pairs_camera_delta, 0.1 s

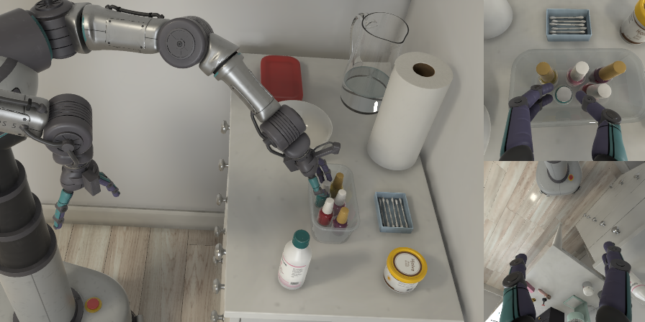R -236 68 867, -7 67 74, 71 -49 50, 83, tips 0 -50 96, 8 49 97, -8 49 97. L 159 47 1097, 51 61 60, -11 74 -66, 25, tips 0 19 96, 8 -18 97, -8 -18 96. Camera 899, 7 -67 -74

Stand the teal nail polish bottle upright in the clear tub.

L: position x=-1 y=+0 z=-1 grip=+1 thumb thumb_x=+0 thumb_y=+0 thumb_z=-1 index index_x=+0 index_y=+0 index_z=+0 middle middle_x=+0 middle_y=+0 middle_z=+0
